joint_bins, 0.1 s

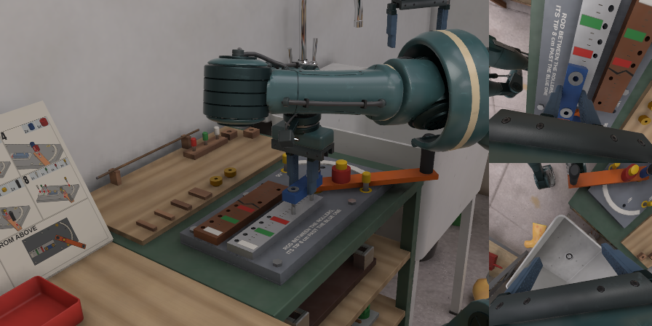R joints 115 9 -95 71 114 -97 63, 481 2 264, 0 0 -100, 0 100 0, 110. L joints 41 104 -52 141 88 -75 -12, 256 358 65, 1 -1 -100, 79 61 0, 30. Torso joints 368. Base. Camera -681 700 581, 88 -21 -42, -26 -97 -5

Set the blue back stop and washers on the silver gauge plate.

128 128 128 128 128 128 128 255 126 127 125 127 124 131 129 2 128 128 128 128
